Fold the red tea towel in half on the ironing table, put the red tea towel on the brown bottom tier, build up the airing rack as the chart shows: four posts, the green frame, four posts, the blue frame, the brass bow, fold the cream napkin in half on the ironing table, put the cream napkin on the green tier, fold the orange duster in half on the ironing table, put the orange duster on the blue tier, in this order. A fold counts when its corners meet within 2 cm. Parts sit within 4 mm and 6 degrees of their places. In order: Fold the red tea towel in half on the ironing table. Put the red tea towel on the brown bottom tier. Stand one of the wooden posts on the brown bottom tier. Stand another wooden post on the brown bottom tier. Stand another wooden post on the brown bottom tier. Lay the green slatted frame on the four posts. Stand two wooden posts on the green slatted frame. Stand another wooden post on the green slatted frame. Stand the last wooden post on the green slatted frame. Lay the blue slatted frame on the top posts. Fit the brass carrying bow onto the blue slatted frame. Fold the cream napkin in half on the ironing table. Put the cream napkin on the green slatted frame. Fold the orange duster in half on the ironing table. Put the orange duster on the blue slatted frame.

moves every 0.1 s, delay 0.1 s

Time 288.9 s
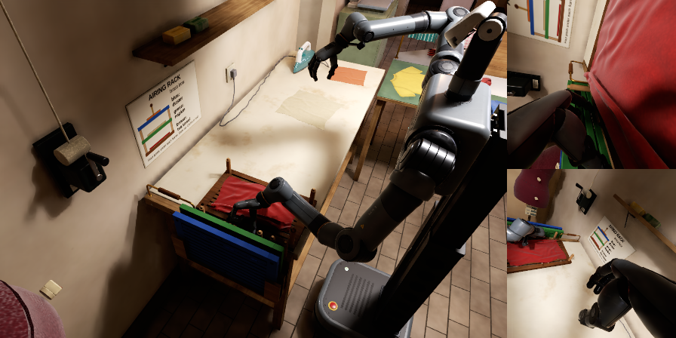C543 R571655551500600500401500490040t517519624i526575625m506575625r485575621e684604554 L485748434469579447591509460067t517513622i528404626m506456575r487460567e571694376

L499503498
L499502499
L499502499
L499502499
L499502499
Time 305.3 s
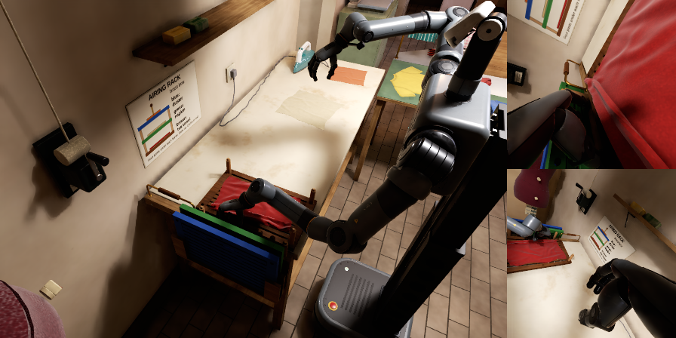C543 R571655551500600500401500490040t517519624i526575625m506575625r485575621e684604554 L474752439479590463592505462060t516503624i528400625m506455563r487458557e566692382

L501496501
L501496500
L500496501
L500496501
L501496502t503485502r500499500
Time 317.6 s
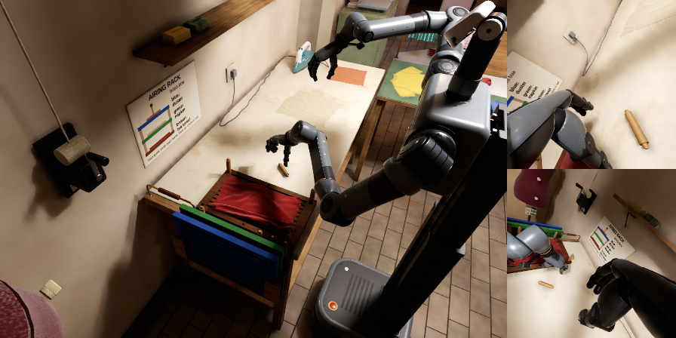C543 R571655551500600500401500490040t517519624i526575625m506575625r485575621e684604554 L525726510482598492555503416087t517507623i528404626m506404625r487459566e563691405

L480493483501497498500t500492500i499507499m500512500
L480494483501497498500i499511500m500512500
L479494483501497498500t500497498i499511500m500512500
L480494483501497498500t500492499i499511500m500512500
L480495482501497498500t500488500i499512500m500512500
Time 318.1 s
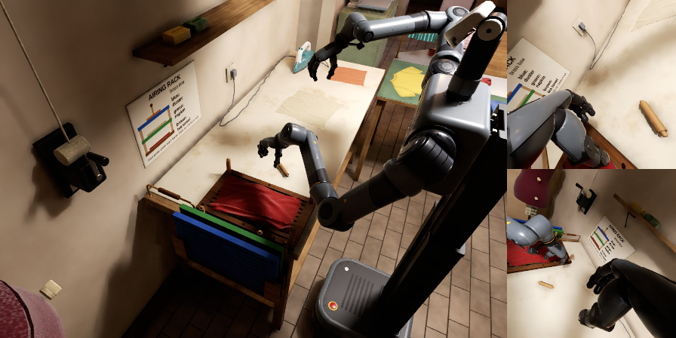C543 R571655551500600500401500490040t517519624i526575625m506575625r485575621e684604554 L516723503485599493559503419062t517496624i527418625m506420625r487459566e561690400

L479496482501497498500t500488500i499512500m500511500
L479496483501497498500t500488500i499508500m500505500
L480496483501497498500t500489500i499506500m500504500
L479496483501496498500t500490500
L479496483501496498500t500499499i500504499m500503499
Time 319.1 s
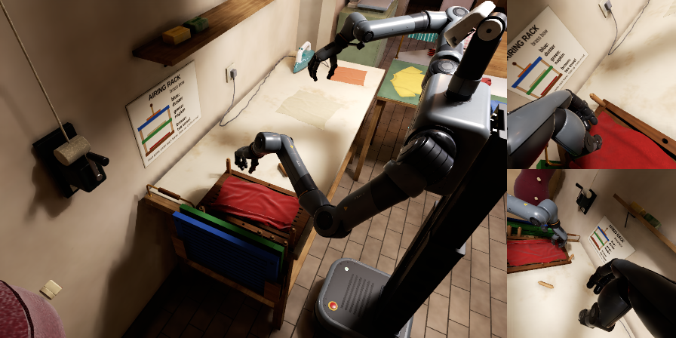C543 R571655551500600500401500490040t517519624i526575625m506575625r485575621e684604554 L493720484494600496568501427019t517472623i525437624m506436624r487460566e556687391

L479500483
L480500483501498499500
L479500483501498499500
L479501482500498500500
L479501482500498500500t500500501
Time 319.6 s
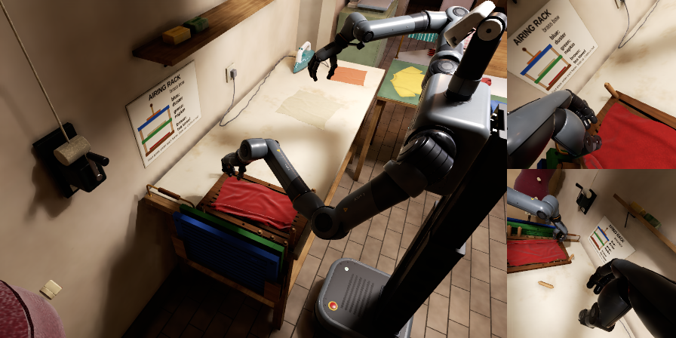C543 R571655551500600500401500490040t517519624i526575625m506575625r485575621e684604554 L480720474497600497572500430021t517472623i525434625m506435624r487460567e553683388

L480501483501498500500
L479501483501498500500
L479502483501498499500
L480502483e493492496
L480503482500498500500e493492496
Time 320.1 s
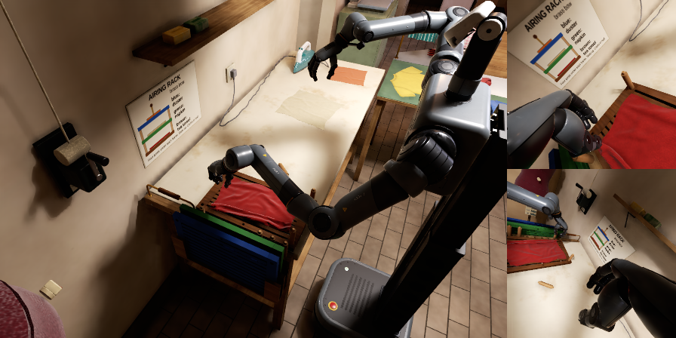C543 R571655551500600500401500490040t517519624i526575625m506575625r485575621e684604554 L468721465499600498574500433021t516472624i525434625m506435624r487460567e550680386

L479504482501498500500
L480504483501498500500
L480504483501498500500
L481506483501498499500
L481508483
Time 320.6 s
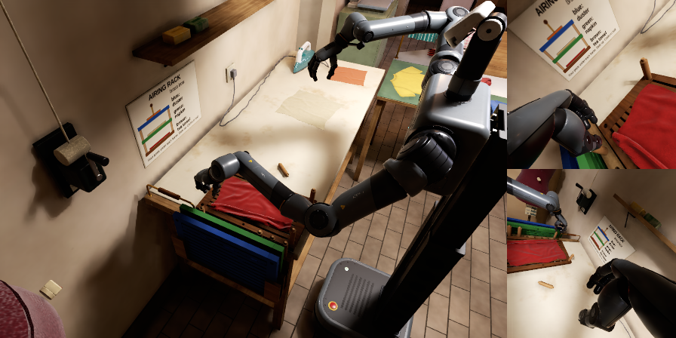C543 R571655551500600500401500490040t517519624i526575625m506575625r485575621e684604554 L458723456499600499576500435021t516472624i525434625m506435624r487460567e547677386

L485512486500499500500
L490515490
L495515495
L498512498
L500507500
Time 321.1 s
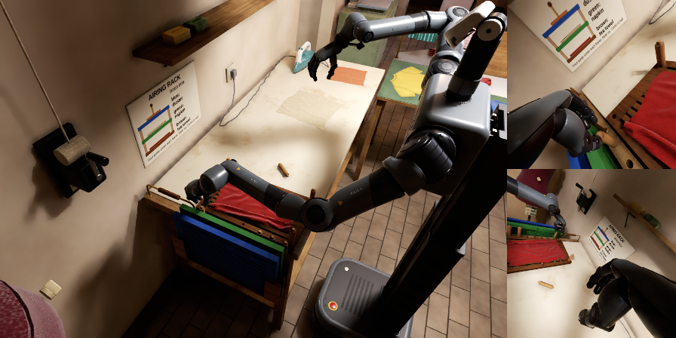C543 R571655551500600500401500490040t517519624i526575625m506575625r485575621e684604554 L451730450500600500577500436021t516472624i525434625m506435624r487460567e545675389

hold
hold
hold
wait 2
L500501500
L500502500
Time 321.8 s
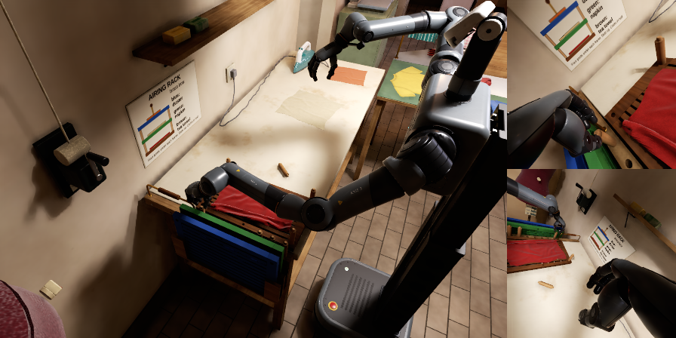C543 R571655551500600500401500490040t517519624i526575625m506575625r485575621e684604554 L451732450500600500577500436021t516472624i525434625m506435624r487460567e546675389

L500503500
L500504500
L500505500
L500505500
L500505499
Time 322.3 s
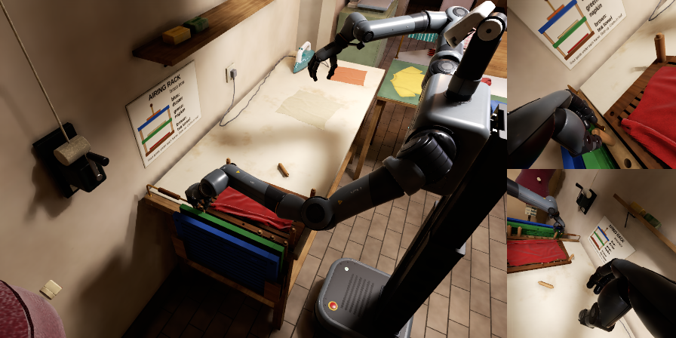C543 R571655551500600500401500490040t517519624i526575625m506575625r485575621e684604554 L450734450500600500577500436021t516472624i525434625m506435624r487460567e546676390

L500505499
L500506500
L499505500
L499505500
L500505500
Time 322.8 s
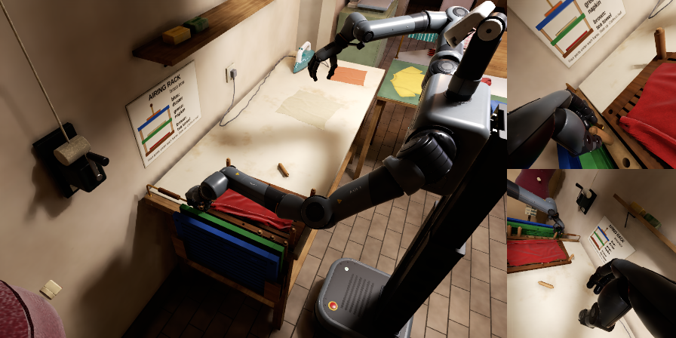C543 R571655551500600500401500490040t517519624i526575625m506575625r485575621e684604554 L450737450500600500577500436021t516472624i525434625m506435624r487460567e546676391

L501505500
L500505500
L500505500
L500504500
L500503499
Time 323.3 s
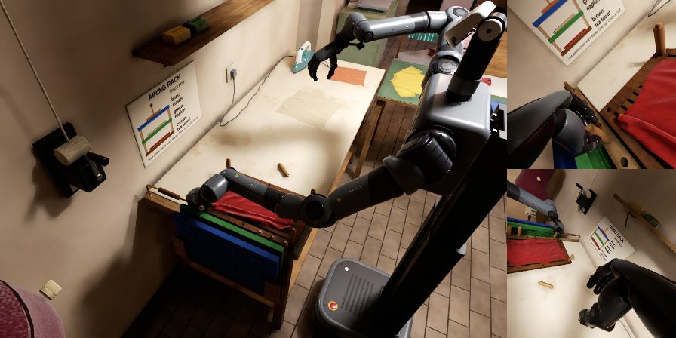C543 R571655551500600500401500490040t517519624i526575625m506575625r485575621e684604554 L450740450500600500577500436021t516472624i525434625m506435624r487460567e546676392

L500502499
hold
L500501500m500499500
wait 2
Lt500496500i500503500m500502501
Lt500493500i500505500m500504501
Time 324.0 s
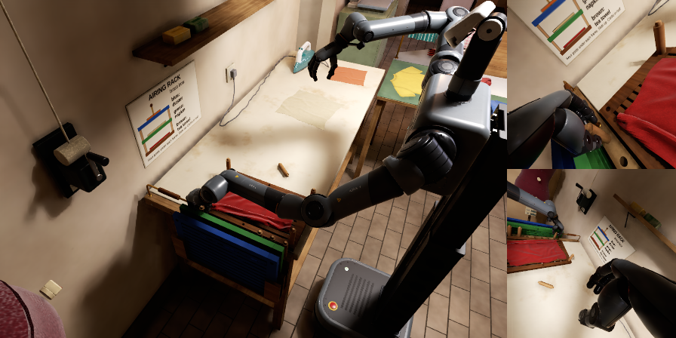C543 R571655551500600500401500490040t517519624i526575625m506575625r485575621e684604554 L450741450500600500577500436021t516472624i525434625m506435624r487460567e546676393

Lm500505500
Lt500494500i499505500m500506500
Lt501493498i500503499m500503498
Lt502482493i499507497m500508496r500500498
Lt504472488i499512495m500512493r500500497
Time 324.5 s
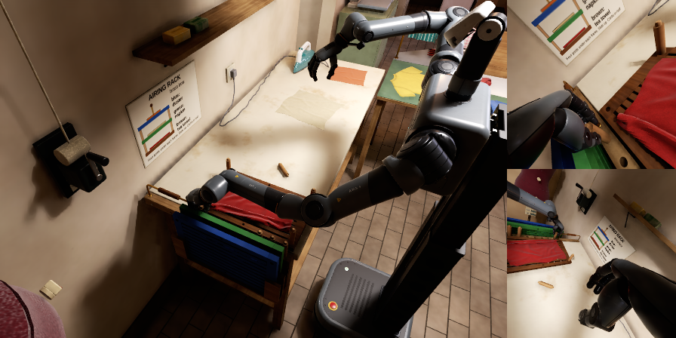C543 R571655551500600500401500490040t517519624i526575625m506575625r485575621e684604554 L450741450500600500577500436013t516468625i525438625m506439625r487460566e546676393

Lt504471487i499514494m500514493
Li499515495r500500497
Lt503473489r500500497
hold
Lr500500497
